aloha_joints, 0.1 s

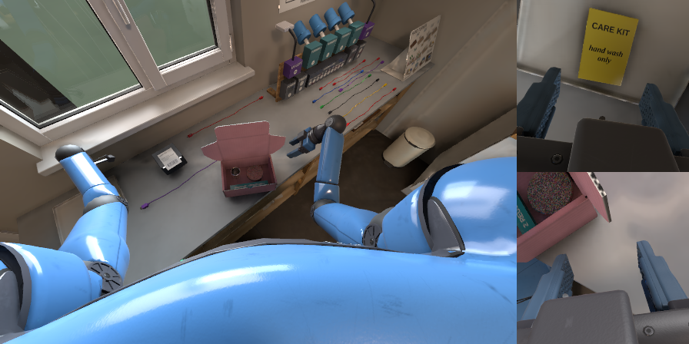R joints 19 17 99 38 -110 -70, 545 -242 146, 21 54 -81, 92 -39 -2, 65. L joints 39 44 48 -12 -91 88, 516 625 74, -12 17 -98, 79 61 0, 80. Torso joints 672. Base. Camera 94 -11 800, 47 -8 -88, -16 -99 0
[0.677, 0.762, 0.839, -0.208, -1.594, 1.542, 0.85, 0.338, 0.296, 1.736, 0.665, -1.920, -1.230, 0.69, 0.672, 0.000, 0.000, 0.000]

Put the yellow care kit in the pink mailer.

[0.676, 0.760, 0.843, -0.208, -1.595, 1.541, 0.85, 0.338, 0.295, 1.736, 0.665, -1.920, -1.230, 0.69, 0.672, 0.000, 0.000, 0.000]
